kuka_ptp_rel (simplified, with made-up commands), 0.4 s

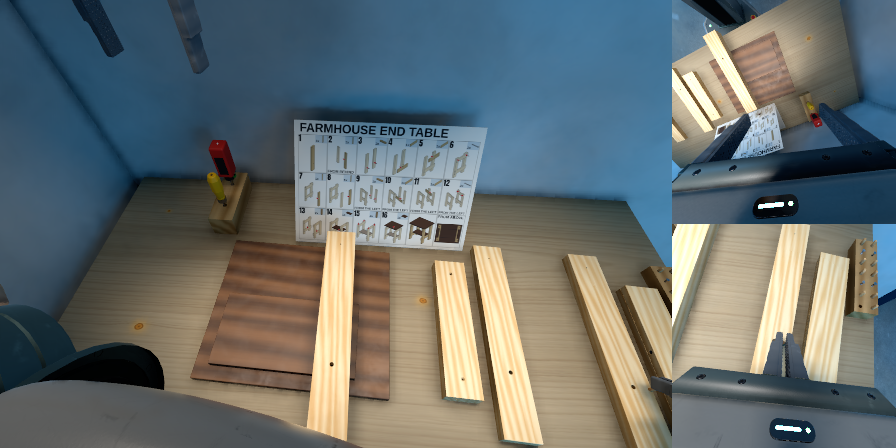R joints 19 85 -64 104 -126 19 25, 465 -551 83, 48 13 -87, 26 -97 -1, 6. L joints 124 65 -92 111 114 -111 50, 469 398 590, 0 0 -100, 0 100 0, 128. Torso joints 805. Base. Head 19 53. Camera 124 23 801, 57 19 -80, 32 -95 0

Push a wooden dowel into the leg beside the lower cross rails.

R: PTP_REL {A1 -1.19, A2 -1.82, A3 0.68, A4 -0.24, A5 -4.06, A6 0.70, A7 3.22}
R: GRIP(0.0)
